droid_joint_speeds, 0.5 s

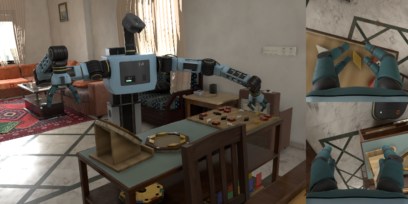R joints 130 98 -104 112 -85 116 106, 337 -463 1061, 0 0 -100, 0 100 0, 112, tips 19 -66 131, 19 66 131, -19 66 131, -19 -66 131. L joints 82 61 -102 46 -116 83 18, 442 690 879, -27 54 -80, 90 45 0, 34, tips 19 25 131, 19 -25 131, -19 -25 131, -19 25 131. Torso joints 674. Base. Camera 1610 -652 1342, -87 44 -24, 46 89 -4

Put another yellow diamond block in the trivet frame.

[0.00, 0.00, 0.00, 0.00, 0.00, 0.00, 0.00, 0.00, 0.000, 0.000, 0.000, 0.000, 0.000, 0.000, 0.000, 0.000, 0.000, 0.000, 0.000, 0.000, -0.05, -0.02, 0.00, -0.04, 0.02, -0.05, 0.00, 0.70, 0.000, 0.000, 0.000, 0.000, 0.000, 0.000, 0.000, 0.000, 0.000, 0.000, 0.000, 0.000, 0.000, 0.000, 0.000, 0.000]
